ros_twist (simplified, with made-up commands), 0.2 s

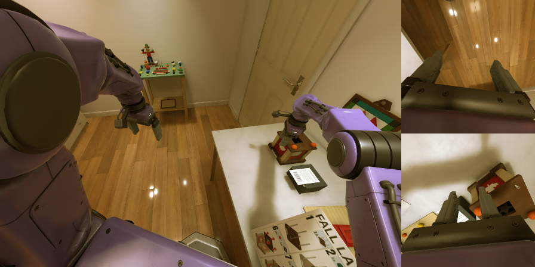R 662 -245 193, 0 0 -100, 100 -7 0, 42. L 399 329 330, 0 0 -100, 0 100 0, 94. Base. Camera 123 23 714, 65 20 -74, 30 -95 0

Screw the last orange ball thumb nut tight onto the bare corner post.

right_twist: {linear: {x: -0.001, y: 0.004, z: 0.001}, angular: {x: 0.00, y: 0.00, z: 0.00}}
right_gripper: {position: 0.042}
left_twist: {linear: {x: -0.002, y: 0.002, z: 0.001}, angular: {x: 0.00, y: 0.00, z: 0.00}}
left_gripper: {position: 0.094}
cmd_vel: {linear: {x: -0.143, y: 0.001}, angular: {z: -0.11}}
